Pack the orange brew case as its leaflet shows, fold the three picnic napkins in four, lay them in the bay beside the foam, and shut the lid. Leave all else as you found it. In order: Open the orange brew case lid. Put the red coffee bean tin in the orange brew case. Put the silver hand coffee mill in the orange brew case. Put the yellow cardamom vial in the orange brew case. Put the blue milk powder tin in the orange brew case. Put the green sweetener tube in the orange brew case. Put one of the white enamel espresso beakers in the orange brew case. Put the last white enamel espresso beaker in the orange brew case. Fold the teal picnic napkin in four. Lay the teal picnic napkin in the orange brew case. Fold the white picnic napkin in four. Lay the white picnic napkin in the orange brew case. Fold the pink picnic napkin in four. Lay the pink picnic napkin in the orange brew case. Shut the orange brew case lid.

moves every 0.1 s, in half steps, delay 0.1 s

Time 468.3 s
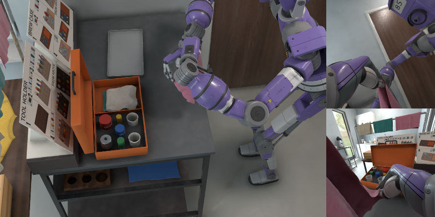C554 R509878563505580440403489477000t514541625i520550626m504548625r488547622e553842670 L535830562520578560504560420000t514459625i518449626m504450625r488453621e584841489

R484480491522474515500 L528510502489496509500
R483478489522474515500 L530512503488496510500e526490475
R484478491520474516500 L528512505489494512500
R484476491520472516500 L528514505489494512500
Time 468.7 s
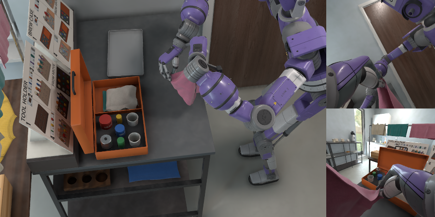C554 R506875562506588453411484458000t514541624i520550626m504548626r488547622e550833665 L541832563512584554503554416000t515459625i518449626m504450625r488453621e589840484

R484474491522474515500e488450475 L528516502489494509500
R485474489522474515500e489452473 L526518502489494509500
R487472491520474516500e492460473 L526518502488494510500
R490472490516472515500e495470479 L524520503488496510500
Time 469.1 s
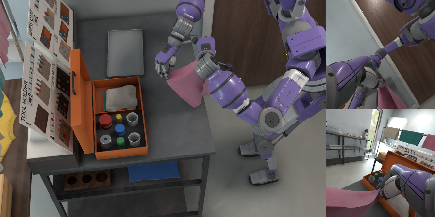C554 R502869560503595470424482437000t514541624i520550626m504548626r488547622e548823660 L547836563502589546503546411000t515459625i518449626m504450625r488453621e594839480

R491472492512472511500 L521518504488496510500
R493476493509470508500 L521522504489494509500
R493472493509472508500 L519518504489494509500
R494474495509472508500 L517520502488496510500
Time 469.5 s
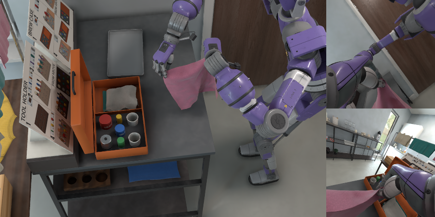C554 R501865559502597476438482424000t514542624i520550626m504548626r488547622e547820656 L550840563495592539504539408000t515459625i518448626m504450625r488453621e599838477

R497474494509470508500 L514518502488496510500
R498478496507470507500 L513518501490494510500
R500478494507470507500 L511516502490494510500
R500476494507470507500 L511516502489496509500
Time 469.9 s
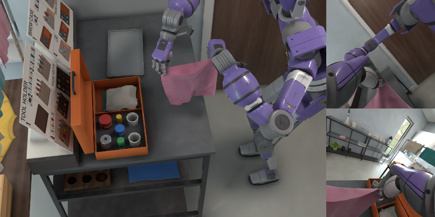C554 R500859558501598482456484412000t514542624i520550626m504548626r488547622e546820652 L553844564487594531505532405000t515459625i518448626m504450625r488453621e602837476

R500478494507472507500 L510514501490496507500
R500482497507472510500 L510514501490496507500
R501482496507470510500 L509514503490496507500
R501484496507470507500 L507512501492496509500
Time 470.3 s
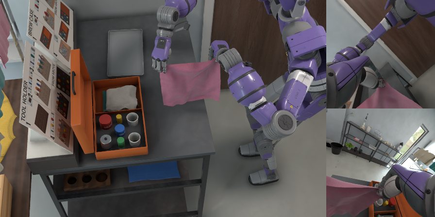C554 R500855557498599487476487404000t514542624i520550625m504548626r488547622e546820647 L555847564481595524506525403000t515459625i518448626m504450625r488453621e603836475

R501486496507472507500 L507510501493496507500
R500488494509472508500 L508510500492496506500
R498486496509472508500e500484465 L510508501492496506500
R498488496507472507500e500484462 L509508503495498506500
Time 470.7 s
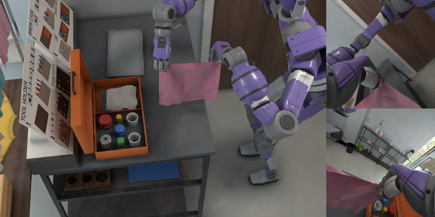C554 R500852557494600492500492400000t514542624i520550625m504548626r488547622e546818640 L556849564475595517508519402000t515459625i518448626m504450625r488453621e604835474

R500490497507474507500e502488466 L507506501496498504500
R500496497504482504500e501494476 L504504501497498503500
hold
L500500500
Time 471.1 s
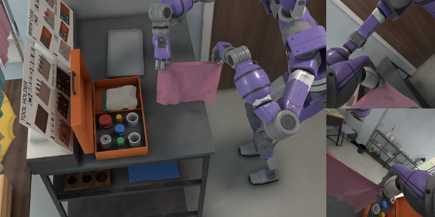C554 R500851556492600495513496401000t514542624i520550625m504548626r488547622e546816635 L557850564473595515508517402000t515459625i518448626m504450625r488453621e604835474

hold
hold
hold
R499500501501500501500
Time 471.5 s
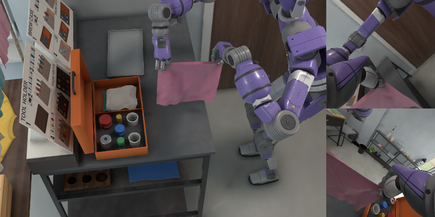C554 R500851556492600495513496401000t514542624i520550625m504548626r488547622e546816635 L557850564473595515508517402000t515459625i518448626m504450625r488453621e605835474

R497500500
hold
hold
hold
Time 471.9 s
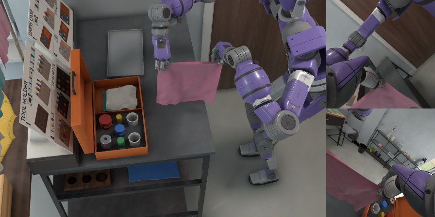C554 R499851556492600495513496401000t514542624i520550625m504548626r488547622e546816635 L557850564473595515508517402000t515459625i518448626m504450625r488453621e605835474

hold
hold
hold
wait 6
R506514500500500497500 L506514500500500494500
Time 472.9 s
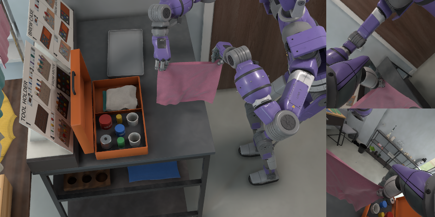C554 R499851556492600495513496401000t514542624i520550625m504548626r488547622e546816635 L557850564473595515508517402000t515459625i518448626m504450625r488453621e605835474

R510530498501500493500 L510528498500500489500
R513538498501500490500 L514536497501500484500
R513536495500498492500 L514536497501500484500
R513536498501498493500 L514536497502500486500
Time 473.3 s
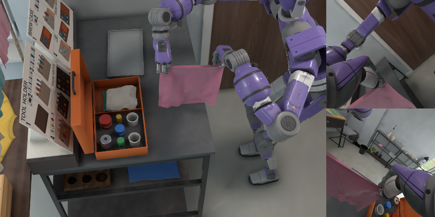C554 R502857556497600496513496401000t514542624i520550625m504549626r488547622e545820635 L560857563481597515510517402000t515459625i518448626m504450625r488453621e606837473

R513534498501500493500 L513534498502500486500e511504497
R507522498 L508522500
L503508500
hold
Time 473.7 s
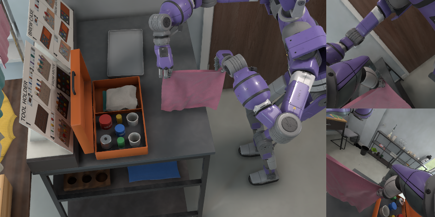C554 R504862555500600496513496401000t514542624i520550625m504549626r488547622e545823635 L562862563487598516511518402000t515459625i518448626m504450625r488453621e608838473

hold
hold
hold
hold
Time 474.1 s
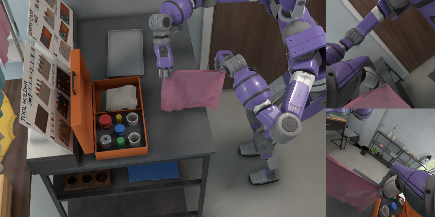C554 R504862555500600496513496401000t514542624i520550625m504549626r488547622e545823635 L562862563487598516511518402000t515459625i518448626m504450625r488453621e608838473

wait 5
R498520514 L499512513
R497538527 L498524526
R494540541 L497530541
R492530550 L495528553
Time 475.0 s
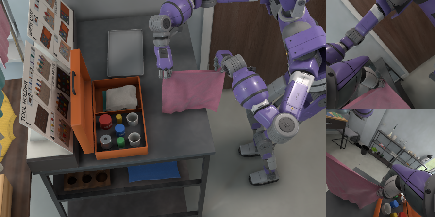C554 R503868560500600496513496401000t514542624i520550625m504549626r488547622e545826640 L561866568488598516511517402000t515459625i518448626m504450625r488453621e604841475

R492526555e501508545 L493526557
R491526560e503512544 L493524560
R489532567e506516549 L492530567
R491540571 L492540572
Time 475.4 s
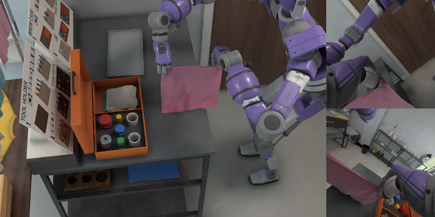C554 R502873572500600496513496401000t514542624i520550625m504549626r488547622e546829650 L559871580488598516511517402000t515459625i518448626m504450625r488453621e594846483

R491546568 L492548570
R492552564 L494550562
R492554555 L495554555
R493556551 L495556553
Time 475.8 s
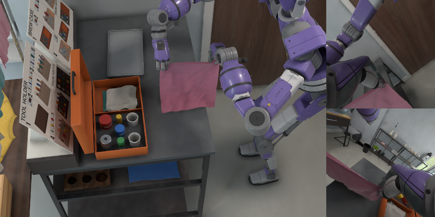C554 R500884585500600496513496401000t514542624i520550625m504549626r488547622e548835659 L558882593488598516511517402000t515459625i518448626m504450625r488453621e587855493

R492556547 L495556550
R493556546 L496556545
R494550536e507518512 L496552537
R497544527e504512507 L498544528
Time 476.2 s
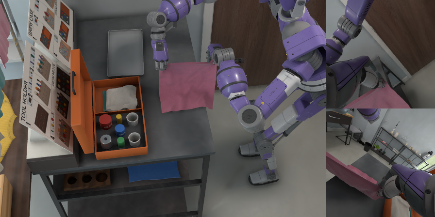C554 R499895594500600496513496401000t514542624i520550625m504549626r488547622e551841663 L556893601488598516511517402000t515459625i518448626m504450625r488453621e584862500

R499528516 L501528517
R499510507
hold
hold
